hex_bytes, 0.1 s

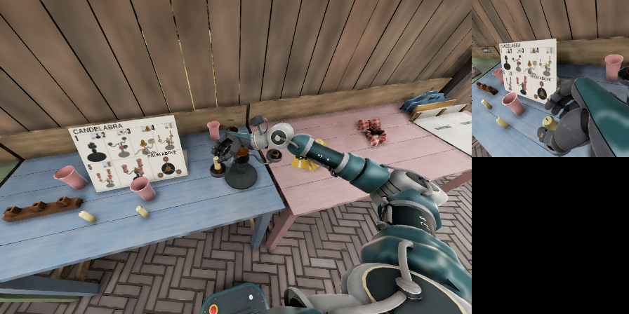R -63 404 377, -71 58 -40, -48 1 88, 29, tips 16 26 124, 21 71 126, 4 70 125, -13 67 122, -28 68 110. Base. Camera 662, 0 74 68, 100 0 0

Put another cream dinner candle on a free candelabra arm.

8B57FB781800800800A6F800800800800800800800800800800800800800800800800800800
